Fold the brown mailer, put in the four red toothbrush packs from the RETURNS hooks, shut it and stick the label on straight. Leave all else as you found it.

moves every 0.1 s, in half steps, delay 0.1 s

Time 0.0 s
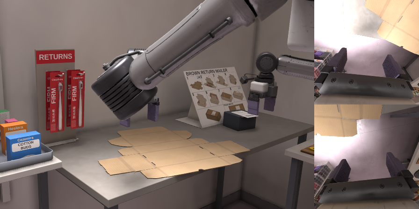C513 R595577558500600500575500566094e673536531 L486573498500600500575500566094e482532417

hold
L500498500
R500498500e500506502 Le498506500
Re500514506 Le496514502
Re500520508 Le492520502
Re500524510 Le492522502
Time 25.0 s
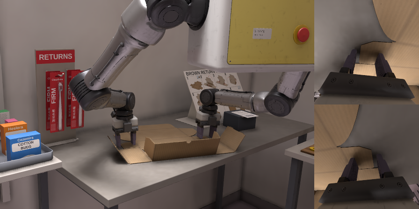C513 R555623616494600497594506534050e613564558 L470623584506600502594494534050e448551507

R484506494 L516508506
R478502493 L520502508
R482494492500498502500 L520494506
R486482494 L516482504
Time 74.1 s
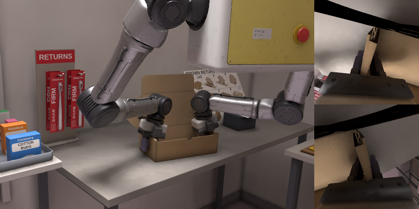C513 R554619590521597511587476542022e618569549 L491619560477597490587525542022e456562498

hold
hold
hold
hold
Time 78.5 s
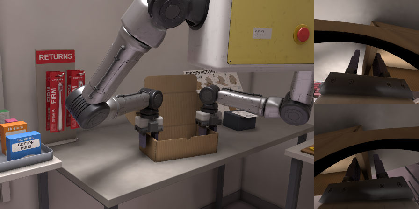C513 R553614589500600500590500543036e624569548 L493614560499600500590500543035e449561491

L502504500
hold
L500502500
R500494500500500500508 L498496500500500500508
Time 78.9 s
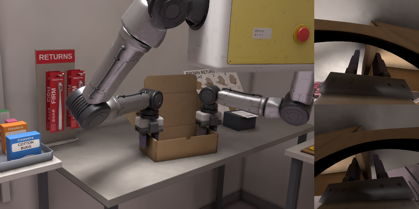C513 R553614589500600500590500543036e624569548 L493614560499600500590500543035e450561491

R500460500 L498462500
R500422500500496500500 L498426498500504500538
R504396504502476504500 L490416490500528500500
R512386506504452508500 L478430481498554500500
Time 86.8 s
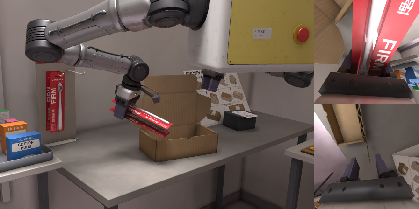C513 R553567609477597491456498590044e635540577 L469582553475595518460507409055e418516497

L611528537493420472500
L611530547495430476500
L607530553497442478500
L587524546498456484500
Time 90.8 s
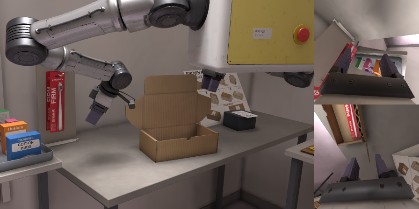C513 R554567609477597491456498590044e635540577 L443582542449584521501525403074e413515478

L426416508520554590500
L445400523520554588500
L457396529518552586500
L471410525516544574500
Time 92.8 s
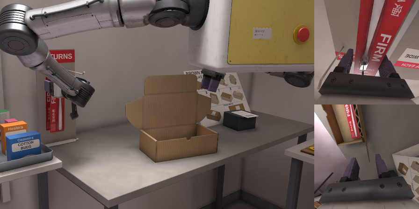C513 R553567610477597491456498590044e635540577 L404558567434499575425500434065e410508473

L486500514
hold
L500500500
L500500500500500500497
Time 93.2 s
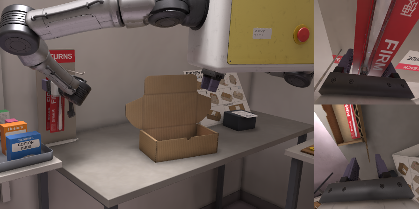C513 R553567609477597491456498590044e635540577 L402558570434499575425500434065e410508475

hold
hold
hold
L500500500500500500497
hold
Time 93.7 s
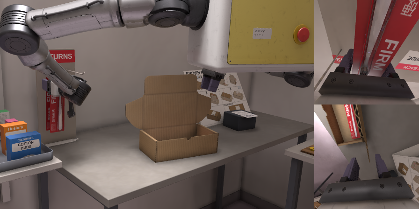C513 R553567609477597491456498590044e635540577 L402558570434499575425500434062e410508475

L500500500500500500497
hold
L500500500500500500497
hold
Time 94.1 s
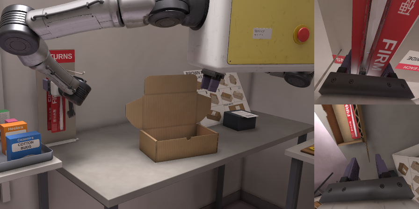C513 R553567609477597491456498590044e635540577 L402558570434499575425500434057e410508475

hold
hold
L502498498
L506496494
L514496484498500498497
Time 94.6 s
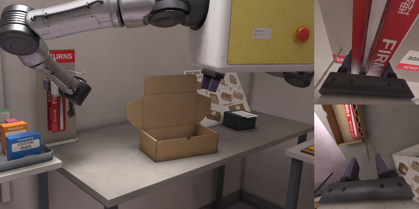C513 R553567610477597491456498590044e635540577 L402558570434499575425500434055e410508475

L523498473494500494500
L529502465478500481500
L533502461465500471500e489460458
L531498461473500479500
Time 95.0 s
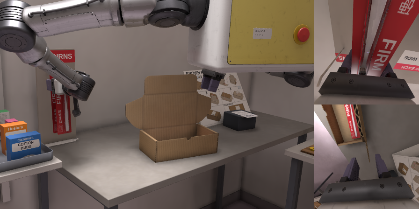C513 R554567609477597491456498590044e635540577 L407558563435514575425500434055e409505470

L529496467490500490500
L527492471498500496500
L527484471498500496500
L527480465492500494500
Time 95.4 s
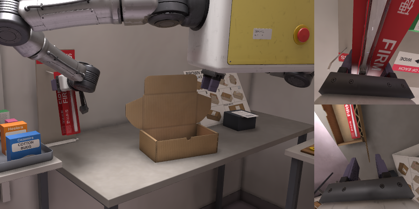C513 R554567609477597491456498590044e635540577 L414557556437526573425500434055e408501463

L537486461486500488500
L557524463471496471500
L575564466457490455500
L585582468451488447500
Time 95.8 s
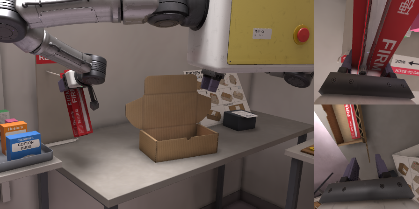C513 R553568609477597491456498590044e635540577 L424559548441547566426501433055e408499459

L589584468449488443500e501508552
L591580470453484445500e506512566
L595570478459476447500
L604556496471462453500
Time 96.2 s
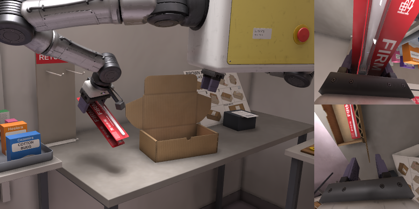C513 R553568609477597491456498590044e635540577 L443576541463585536436504424055e409501470

L608540511481448460500
L609528525489438468500
L607520531493434474500
L607518535495434478500e548548591
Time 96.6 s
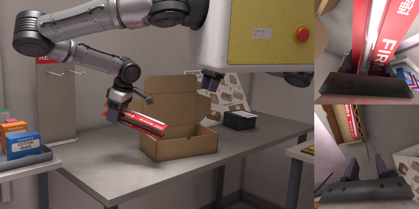C513 R553567609477597491456498590044e635540577 L466584544479597514473508404055e414510489

L605520540495438478500
L603520544496446480500
L601522546498454484500
L601522550498460486500
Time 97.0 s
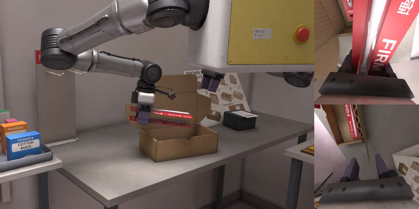C513 R553567609477597491456498590044e635540577 L489588553490599503517505402055e425522507

L595522550498466486500
L579518542500472490500
L559512531500480492500
L530506517500490496500
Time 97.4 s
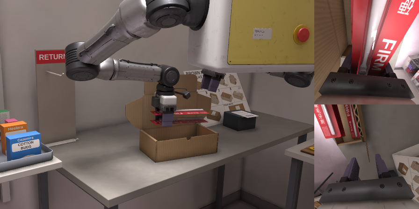C513 R554567610477597491456498590044e635540577 L508593563498600500540501409055e440531519

L508502506500496498500
hold
hold
L500500500
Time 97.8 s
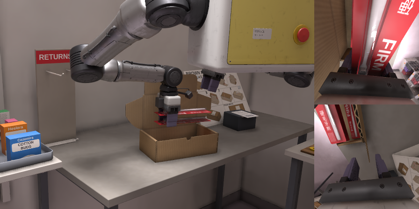C513 R553567609477597491456498590044e635540577 L510593564500600500543500410055e443533521

hold
L500504500
L500520498
L502540496e506512496
L502560494502498500500
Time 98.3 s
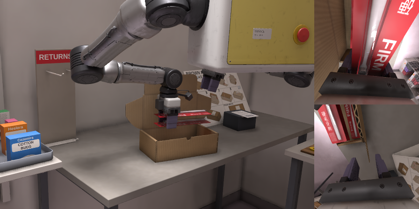C513 R553567610477597491456498590044e635540577 L510596564500600500543500410055e443534521

L502570496
L502576494500498500500
L502572494
L502560494
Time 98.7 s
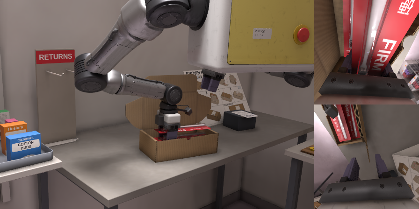C513 R553568609477597491456498590044e635540577 L511609563499600500545500410055e447540519

L502544494500500500507
L502524498
hold
hold
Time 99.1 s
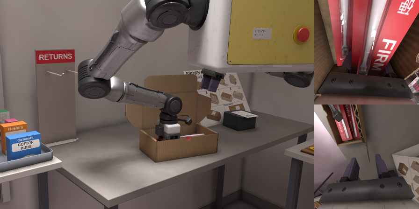C513 R553567609477597491456498590044e635540577 L511619562500600500545500410055e450544517

hold
hold
hold
hold
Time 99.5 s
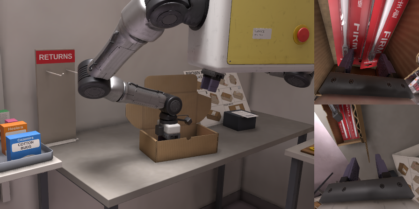C513 R553568609477597491456498590044e635540577 L511619562500600500545500410062e450544517

L500472500
L500440500
L496410500502500500500e470458511
L488398498502500498482
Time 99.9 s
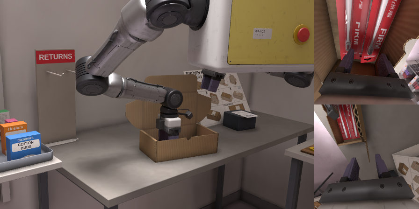C513 R554568609477597491456498590044e635540577 L511611562500600500545500410062e448542518

L474396491502500496500
L460404485504500494500
L443412479506500492500
L433418478508500488500
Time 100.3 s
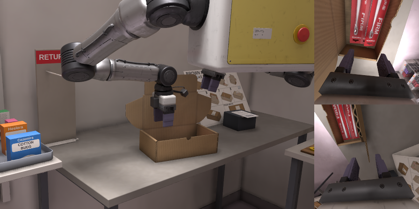C513 R554567609477597491456498590044e635540577 L505589560503600503544502410059e437532516

L428422484508500488500
L426426498508500488500
L427440528510502488500
L429458556510502488500
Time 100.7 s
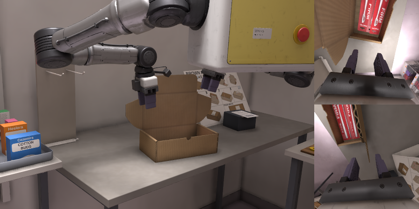C513 R553568609477597491456498590044e635540577 L489573558512599510545503411044e423521503

L443474561508500490500
L459484549506500492500e494482500
L479494527
hold
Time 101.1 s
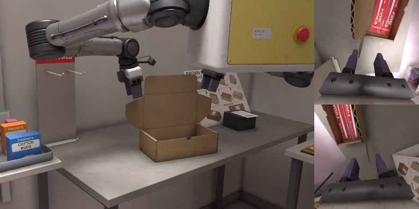C513 R553567610477597491456498590044e635540577 L479568569519597515544505410044e419515499

hold
hold
hold
R498524496 L506524508498500500500
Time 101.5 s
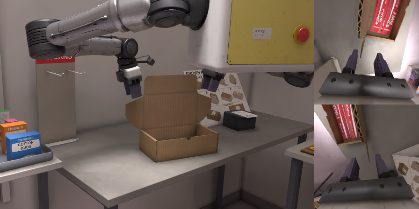C513 R553567609477597491456498590044e635540577 L478567570519597515544505410044e419515499

R494548492502498502480 L510548516498500498480
R492556492 L514556514
R492548494502500500460 L510548508500500500460
R494530496500500500460 L504528504500502500460
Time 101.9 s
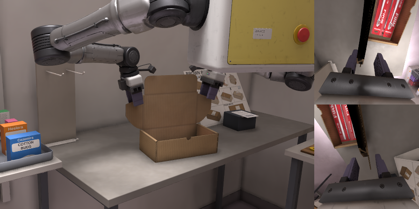C513 R552577608476597492455497589044e635543575 L480577572520597514544504410044e421519501

R498510500500500500460 L500510502500500500460
R500500502500500500466
hold
hold
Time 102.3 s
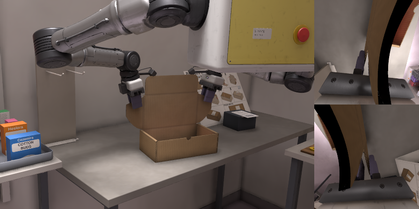C513 R552579608476597492455497589012e634544574 L480579573520597514544504410010e422521502

hold
hold
R500500498500504500500 L502500498500498500500
R502500494500524500500 L504500494500478500500
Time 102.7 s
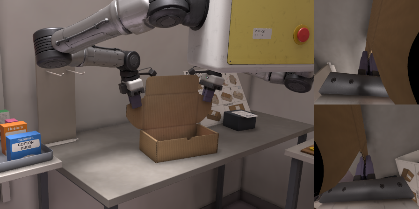C513 R552579608476597492456497590002e634544574 L480579573520597514544504410002e422521502

R504500486500548502500 L508500488502454498500
R503500478500570502500 L516502484502430498500
R501502472498586502500 L522502481502414498500
R495502470498596502500 L526500485500404496500
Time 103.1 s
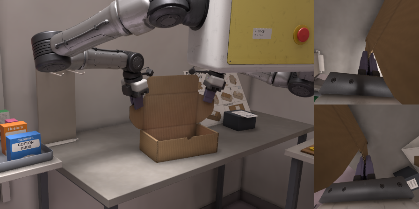C513 R552579605474596502495496600002e637548570 L482579570514597522575504434002e422523499

R491502470498600502500 L530502489502398496500e524538511
R487502470500602506500e469554453 L534502493506396498500
R485504468504600508500 L534504493510400498500
R485506470506588512500 L532506493514412500500
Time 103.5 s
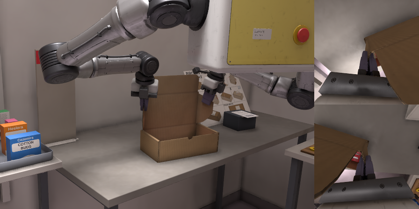C513 R551579598478595520564498577002e634557561 L489579567496596529600503504002e427531501

R489510472512572516500 L528510491522428501500
R501518470529544521500 L526520481536454509500
R511528462545520527500 L523530467550480519500
R519538458553508529500 L523540459557494525500e519544460
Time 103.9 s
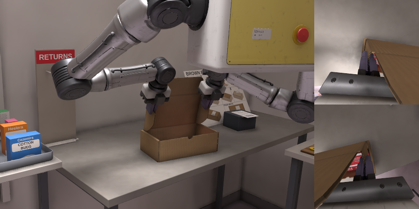C513 R549582593480590540591501542002e631567549 L494581566480590539589500546002e436543501

R519544460557502529500 L519546460559498527500e521544457
R517548468557500527500 L515552466559500527500e527546459
R513548474555500527500 L513554472555500527500e531546463
R510544480547500523500 L509548478547500523500e531538473
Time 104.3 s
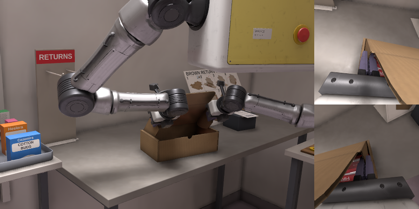C513 R553590585465559573591504540002e647571527 L498590558463559572588497548002e440552493

R506534486534500515520 L506538484534502517520e526528483
R502518494518500508500 L502524492518502510500
R500506500
hold
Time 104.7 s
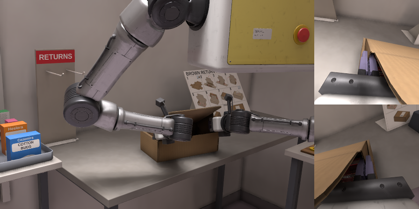C513 R554597582459532586591505542002e649573512 L499597555457531585588496546002e446559489

hold
hold
R500500498 L500500498
R508494486 L508494486
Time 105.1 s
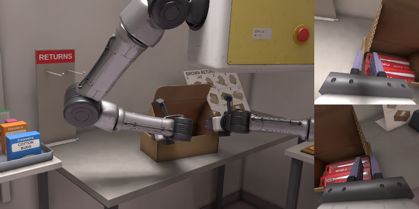C513 R554598582459532585591505542022e649573513 L499598555457532585589496546022e446559489

R515488470 L515488470
R523484453e529488475 L525484453
R521480445500496496522 L517480448494502500478
R491472452502480480500 L465470463468520503500e431446480
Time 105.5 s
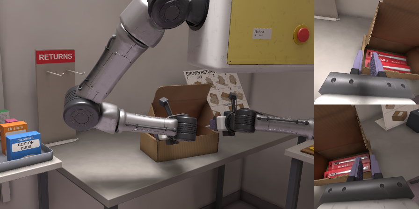C513 R558595574459533585591505542022e652572509 L503595547458533585589496546022e446560486

R457464461501462464500 L410464480440540503500e369380477
R439462473501456460500 L388468503432548504500e365352479
R447466475501458462500 L404478514432548504500e396354486
R463466477501460462500 L435496532434544504500e434378514
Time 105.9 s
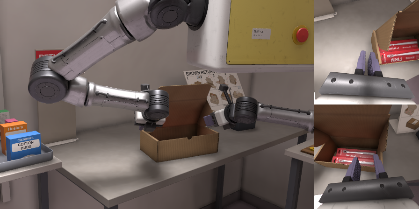C513 R551588567449542575578486561035e655569518 L488589544476560576597511523010e426540482

R466462481501462462500 L455516561436542502500e471412553
R466460487501462464500 L466530585438540501500e498438586
R468456491501462464500 L470532591438540501500e519448608
R472452491501462464500 L472534589438540503500e535454617
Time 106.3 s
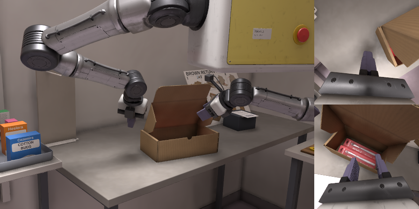C513 R542579562443558558547465581044e650567535 L476593558495592539597514480000e418520491

R472448489501458462500 L484532594442544501500
R470442489501454458500 L511530606450548499500
R470438491501452454500 L547528609462552495500
R470436491501452452500 L578528600474554491500
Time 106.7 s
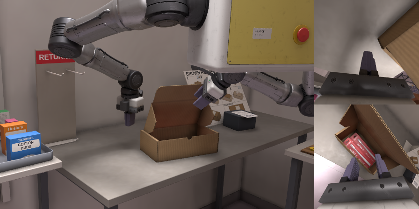C513 R536568559447574541507456589044e639562554 L475599580502600501584500446000e429514518

R470436497503454456500 L604528578484552488500
R468438515505456464500 L623528547488552488500
R473450533507466476500 L623526525488548490500e607530553
R481472544510482494500 L602520514490538492500e591522540
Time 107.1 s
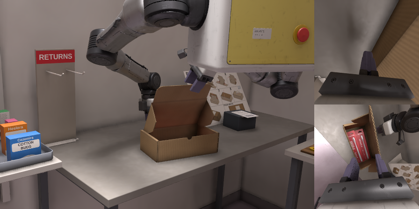C513 R530554561460587528464457583044e619550572 L498605595508599487556485419000e454521537

R489490540508494506500 L568514506494524494500e563516523
R496498520504500506500 L530508499
L504502498500502500500
L496500500
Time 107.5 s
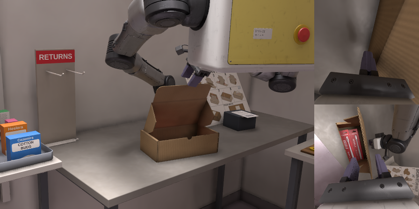C513 R528552567458585530461453579044e618545576 L511607596509598481543479412000e468525543

hold
hold
hold
R488516512496500498500 L506500490498500498500
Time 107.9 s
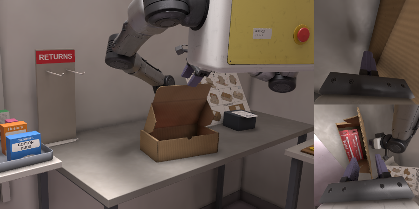C513 R528552567458585530461453579044e618546576 L510607596509598482543480412000e468525543

R479532527494500498470 L512500482496500498500
R477540525 L510500484
R482540514500498500460 L504500490
R490526504500498500460
